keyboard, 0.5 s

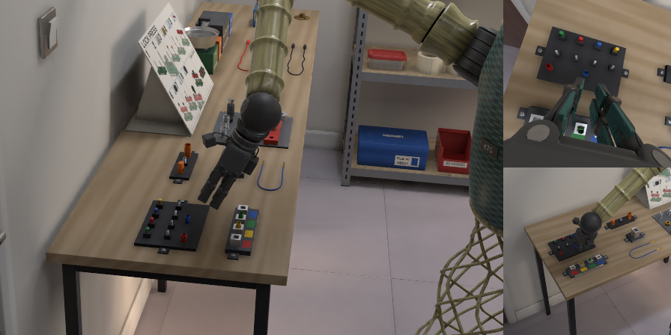R -45 879 1659, -42 90 6, 15 0 99, 22. Base. Camera 962, 2 44 90, 100 -5 0

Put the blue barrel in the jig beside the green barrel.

> a59 f19 s2 e2
